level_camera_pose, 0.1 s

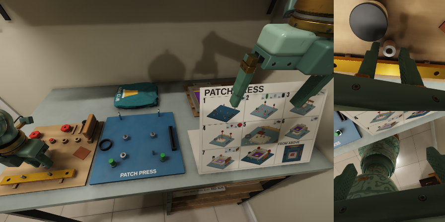R 192 165 196, 1 100 0, 100 -1 -1, 110. L -428 452 197, 0 100 0, 100 0 -1, 31. Base. Camera 490, 0 71 71, 100 0 0
R548541299501600500600499499110 L393613299500600500600500499031 B500500500

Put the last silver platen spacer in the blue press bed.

L393616299500600500600500499031
